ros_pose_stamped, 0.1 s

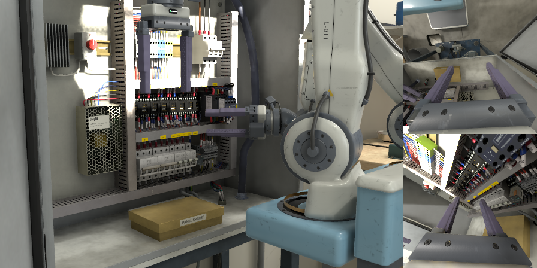R 732 -19 251, 76 65 -1, 31 -38 -87, 50. L 542 279 359, 0 0 -100, 0 100 0, 80. Camera -104 805 394, 72 -68 -15, -69 -73 0
right_pose: {position: {x: 0.7319, y: -0.0195, z: 0.2510}, orientation: {x: -0.701, y: 0.123, z: -0.448, w: 0.541}}
right_gripper: {position: 0.0500}
left_pose: {position: {x: 0.5420, y: 0.2785, z: 0.3587}, orientation: {x: 0.000, y: 1.000, z: 0.000, w: 0.000}}
left_gripper: {position: 0.0800}

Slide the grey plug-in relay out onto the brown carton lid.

right_pose: {position: {x: 0.7495, y: -0.0359, z: 0.1917}, orientation: {x: -0.671, y: 0.225, z: -0.415, w: 0.572}}
right_gripper: {position: 0.0460}
left_pose: {position: {x: 0.5419, y: 0.2784, z: 0.3588}, orientation: {x: 0.000, y: 1.000, z: 0.000, w: 0.000}}
